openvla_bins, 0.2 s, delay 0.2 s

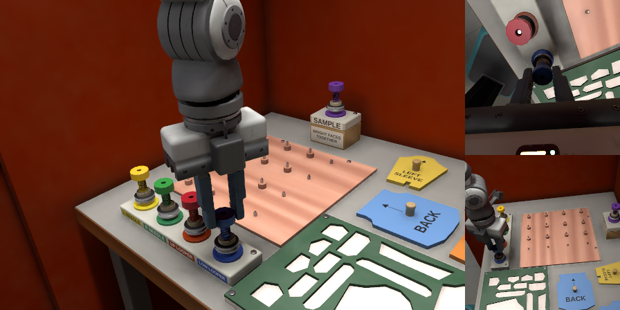R -11 71 516, 8 89 45, 90 -26 34, 27. Base. Camera 368, -9 -89 -45

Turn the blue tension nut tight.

128 128 128 128 128 128 92 128 128 128
